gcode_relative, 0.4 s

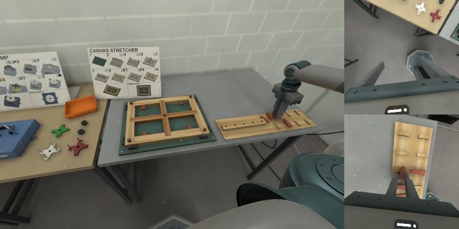R 360 -781 17, -13 -11 -98, -95 31 9, 22. L 340 432 302, 0 0 -100, 28 -96 0, 128. Base. Head -25 46. Camera 126 -35 564, 63 -29 -72, -42 -91 0

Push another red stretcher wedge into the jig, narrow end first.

T1 G91 G1 X-17.3 Y4.4 Z6.5 A4.7 B-5.9 C-0.2 S17.6
